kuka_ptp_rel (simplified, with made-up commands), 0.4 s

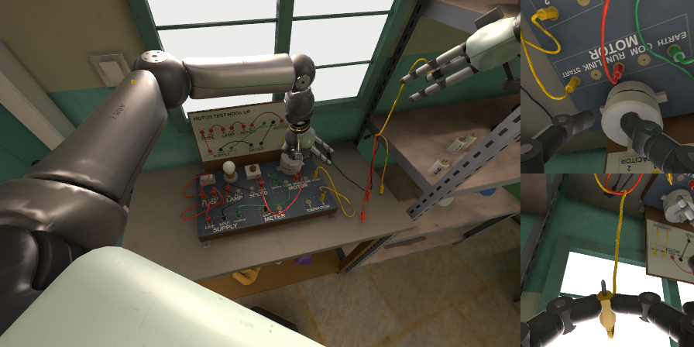R joints 119 34 -101 68 -63 27 -12, 740 -166 455, 42 46 -78, -82 56 -11, 6, tips 0 -14 129, 23 76 146, 0 10 131, -23 76 146. L joints 95 23 -98 80 -73 0 67, 645 89 171, 18 -11 -98, -15 98 -14, 22, tips 0 21 145, 23 -98 133, 0 -19 146, -23 -103 129. Torso joints 781. Base. Head 22 50. Camera 128 28 683, 59 24 -77, 38 -93 0

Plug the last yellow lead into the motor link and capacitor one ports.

R: PTP_REL {A1 4.41, A2 0.50, A3 1.92, A4 -1.42, A5 0.52, A6 0.98, A7 -4.75}
R: GRIP(0.0)
L: PTP_REL {A1 0.00, A2 -0.03, A3 -0.01, A4 -0.06, A5 0.00, A6 0.02, A7 -0.03}
L: GRIP(22.0)
